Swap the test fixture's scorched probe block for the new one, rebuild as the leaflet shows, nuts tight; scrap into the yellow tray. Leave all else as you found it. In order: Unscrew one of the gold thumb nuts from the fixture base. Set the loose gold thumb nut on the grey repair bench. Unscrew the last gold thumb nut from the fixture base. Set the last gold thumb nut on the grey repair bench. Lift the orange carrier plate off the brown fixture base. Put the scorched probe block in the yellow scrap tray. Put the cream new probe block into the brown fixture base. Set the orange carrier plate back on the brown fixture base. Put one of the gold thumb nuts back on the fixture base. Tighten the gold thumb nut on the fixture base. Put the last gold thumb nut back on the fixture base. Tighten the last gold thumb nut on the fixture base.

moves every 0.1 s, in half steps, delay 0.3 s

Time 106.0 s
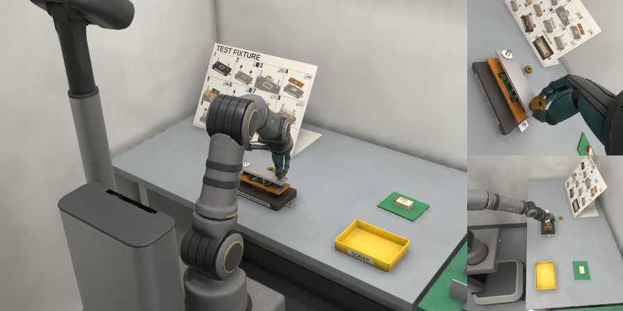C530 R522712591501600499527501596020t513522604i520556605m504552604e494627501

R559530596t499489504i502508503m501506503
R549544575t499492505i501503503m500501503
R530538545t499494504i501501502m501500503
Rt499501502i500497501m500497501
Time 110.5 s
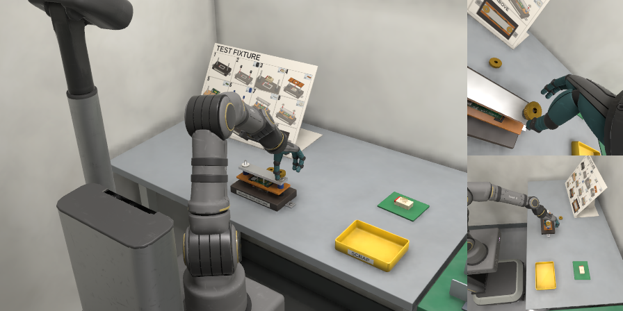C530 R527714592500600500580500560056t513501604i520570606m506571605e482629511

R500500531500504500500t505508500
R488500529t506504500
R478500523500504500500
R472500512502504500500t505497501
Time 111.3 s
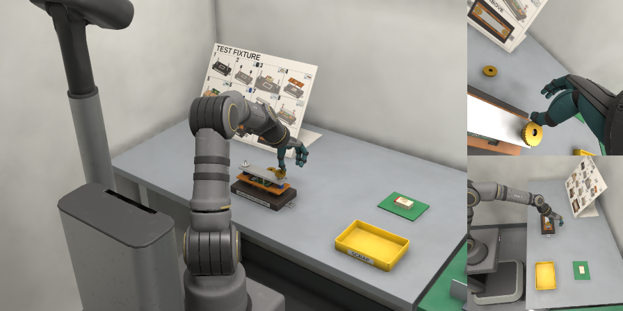C530 R528714599500600500582500557042t515516604i520570606m506571605e483633516

R499500465500504500500t494493500
R512500469t493496499
R523500473500504500500t493501500
R531500483t494504500
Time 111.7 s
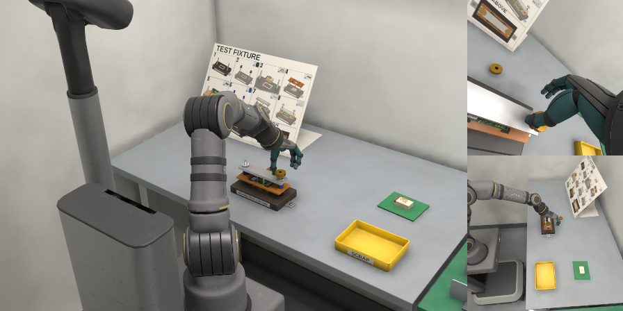C530 R524714595500600500583500556054t518504605i520570606m506571605e480631513

R534498495500504500500t497506500
R530500508t499507500
R525500519500504502500t501507500
R516500525t503506500
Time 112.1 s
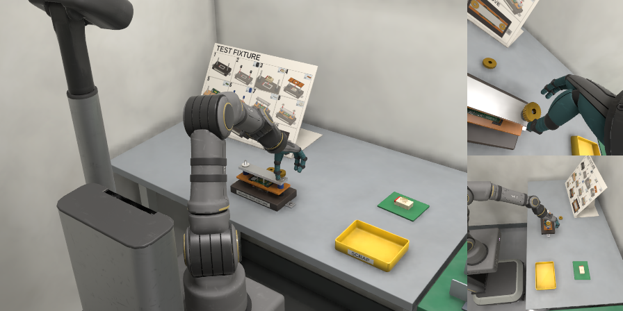C530 R528714592500600500584500554055t509503604i520570606m506571605e481630512

R504500530500504500500t505504500
R492500528t506503501
R481500525500504500500t507500501
R470500515t507497501
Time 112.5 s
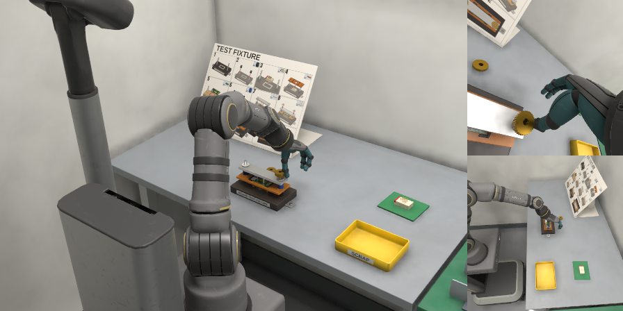C530 R531714595500600500585500553048t507510604i520570606m506571605e483631514

R468500503500504500500t505494501
R471502490500504500500t503492500
R477502478t500491500
R487502470500504500500t497491500
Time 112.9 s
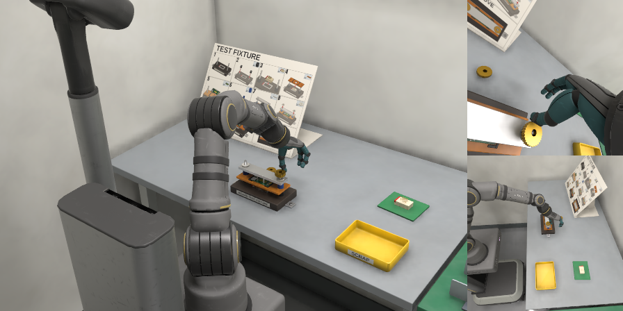C530 R528714599500600500586500551043t516515605i520570606m506571605e482633517

R491500467t495502500i500498500m500497500
R484498465i500496500m500495500
R475496469t495501500m500495500
R475496477i500495500m500495500
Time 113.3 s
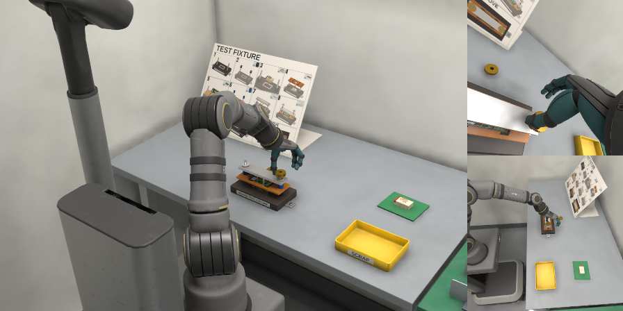C530 R525714595500600500587500549053t517505605i520570606m506570605e480631514

Rt499501500i500499500m500499500
Rt500507499i500497499m500498499
Rt500501500i500497500m500498500
Rt500505500i500494500m500495500
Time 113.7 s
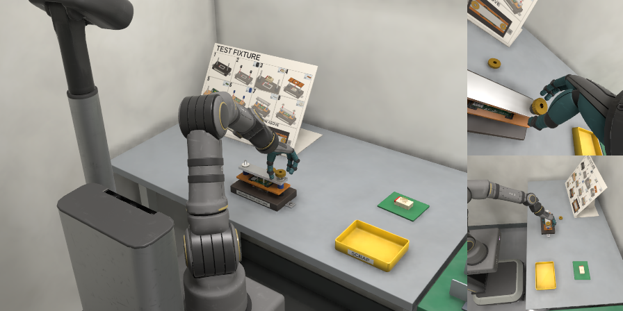C530 R521714591500600500587500549045t513507605i520565606m506565605e478629510

Rt500505500
R502500500t500505500i500494500m500495500
Rt500505500i500494500m500495500
Rt500505500i500494500m500495500
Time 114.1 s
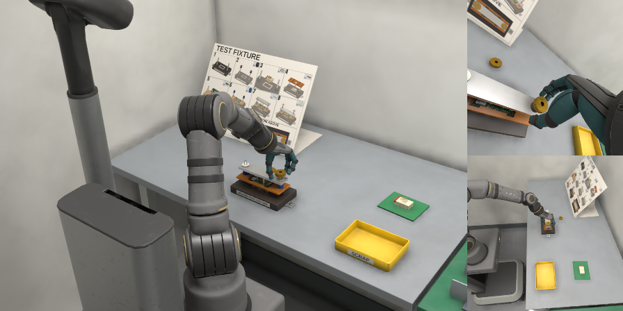C530 R521714591500600500587500549036t513513605i520560606m505561605e478629510

Rt500505500i500499500m500495500
Rt500505500m500499500
Rt500505500m500501500
Rt500504499i499495499m500497499
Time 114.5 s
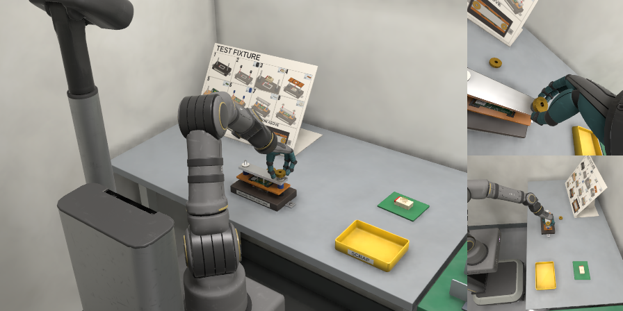C530 R521714591500600500587500549026t513518605i520556606m505557605e478629510

Rt500510498i499491498m500492498
Rt501515496i498488497m499489496
Rt501513497i499490498m499492497
Rt501515496i499490497m499492497
Rt501517495m500492497
